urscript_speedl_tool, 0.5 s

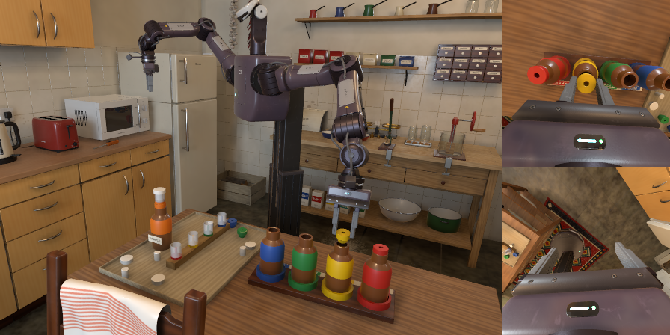R -495 151 1775, 0 100 0, -33 0 94, 110. L 263 442 869, -10 97 -22, -92 0 39, 36. Base. Camera 646, 1 29 96, 100 -3 0

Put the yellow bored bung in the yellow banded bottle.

speedl(in_tool([-0.001, 0.001, 0.000, 0.00, 0.00, 0.00]), a=5) # right
rq_move(0) # right
speedl(in_tool([0.011, -0.001, 0.015, 0.00, 0.00, 0.00]), a=5) # left
rq_move(194) # left
set_base([0.000, 0.000, 0.000])
